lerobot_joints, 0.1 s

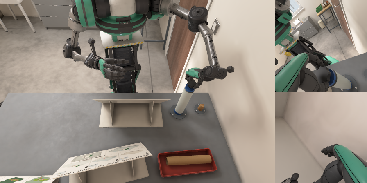R joints -3 26 -10 131 -123 11 -131, 449 -80 489, 36 93 11, 84 -38 39, 96, tips 15 -12 123, 21 106 124, 4 106 125, -13 107 122, -28 104 102. L joints 97 29 -112 48 119 -115 -160, 492 288 318, 0 0 -100, 100 4 0, 43, tips 16 -19 124, 25 -76 126, 7 -77 126, -10 -43 56, -22 -42 51. Torso joints 455. Base. Camera 954 -177 987, -57 19 -80, 26 96 4
{"right_j1.pos": -3.0, "right_j2.pos": 26.2, "right_j3.pos": -9.6, "right_j4.pos": 130.6, "right_j5.pos": -123.0, "right_j6.pos": 11.3, "right_j7.pos": -130.6, "right_grip.pos": 100, "right_thumb_x.pos": 14.9, "right_thumb_y.pos": -12.0, "right_thumb_z.pos": 123.1, "right_index_x.pos": 21.1, "right_index_y.pos": 105.6, "right_index_z.pos": 124.2, "right_middle_x.pos": 4.0, "right_middle_y.pos": 106.3, "right_middle_z.pos": 125.3, "right_ring_x.pos": -12.5, "right_ring_y.pos": 106.7, "right_ring_z.pos": 121.6, "right_little_x.pos": -28.1, "right_little_y.pos": 104.4, "right_little_z.pos": 102.2, "left_j1.pos": 96.6, "left_j2.pos": 29.4, "left_j3.pos": -111.6, "left_j4.pos": 48.4, "left_j5.pos": 118.7, "left_j6.pos": -115.3, "left_j7.pos": -159.7, "left_grip.pos": 44, "left_thumb_x.pos": 16.0, "left_thumb_y.pos": -18.8, "left_thumb_z.pos": 124.3, "left_index_x.pos": 24.9, "left_index_y.pos": -76.4, "left_index_z.pos": 125.8, "left_middle_x.pos": 6.7, "left_middle_y.pos": -76.7, "left_middle_z.pos": 126.1, "left_ring_x.pos": -10.4, "left_ring_y.pos": -42.5, "left_ring_z.pos": 55.7, "left_little_x.pos": -21.9, "left_little_y.pos": -41.5, "left_little_z.pos": 50.6, "t1.pos": 455.2, "forward.pos": 0.0, "left.pos": 0.0, "turn_left.pos": 0.0}

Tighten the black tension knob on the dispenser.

{"right_j1.pos": -3.0, "right_j2.pos": 26.1, "right_j3.pos": -9.6, "right_j4.pos": 130.6, "right_j5.pos": -123.2, "right_j6.pos": 11.4, "right_j7.pos": -130.6, "right_grip.pos": 100, "right_thumb_x.pos": 14.9, "right_thumb_y.pos": -12.0, "right_thumb_z.pos": 123.1, "right_index_x.pos": 21.1, "right_index_y.pos": 105.6, "right_index_z.pos": 124.3, "right_middle_x.pos": 3.9, "right_middle_y.pos": 106.3, "right_middle_z.pos": 125.3, "right_ring_x.pos": -12.6, "right_ring_y.pos": 106.7, "right_ring_z.pos": 121.6, "right_little_x.pos": -28.1, "right_little_y.pos": 104.4, "right_little_z.pos": 102.2, "left_j1.pos": 95.4, "left_j2.pos": 31.4, "left_j3.pos": -109.0, "left_j4.pos": 46.8, "left_j5.pos": 123.0, "left_j6.pos": -113.6, "left_j7.pos": -148.2, "left_grip.pos": 53, "left_thumb_x.pos": 16.0, "left_thumb_y.pos": -11.8, "left_thumb_z.pos": 124.3, "left_index_x.pos": 23.9, "left_index_y.pos": -81.4, "left_index_z.pos": 125.8, "left_middle_x.pos": 6.7, "left_middle_y.pos": -80.7, "left_middle_z.pos": 125.1, "left_ring_x.pos": -10.4, "left_ring_y.pos": -41.5, "left_ring_z.pos": 57.7, "left_little_x.pos": -21.9, "left_little_y.pos": -40.5, "left_little_z.pos": 51.6, "t1.pos": 455.1, "forward.pos": 0.0, "left.pos": 0.0, "turn_left.pos": 0.0}
